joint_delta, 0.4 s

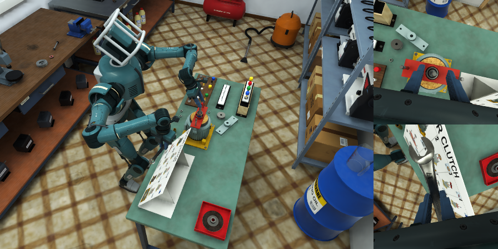R joints 127 64 -109 100 -72 101 -43, 430 -346 1101, 0 0 -100, 98 -20 0, 17. L joints 95 24 -81 105 -112 95 78, 505 50 1059, 49 1 -87, 1 -100 -1, 45. Torso joints 383. Base. Camera 737 -1047 2150, -18 63 -76, 95 32 4

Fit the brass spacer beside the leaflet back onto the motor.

R500499500499500500500483 L487490521601525458414493 B500500500
